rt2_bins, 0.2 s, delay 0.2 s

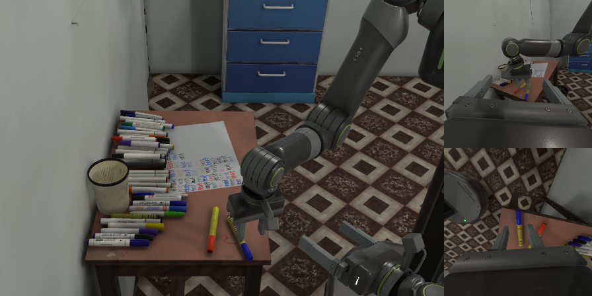R 576 -237 861, -6 -11 -99, 89 -45 0, 40. L 596 -49 1013, -12 -99 -7, -94 13 -31, 110. Camera 1169 219 1690, -57 -53 -62, -69 72 2

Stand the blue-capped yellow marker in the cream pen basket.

0 129 127 111 127 127 126 163 128 128 128 128 128 128 0
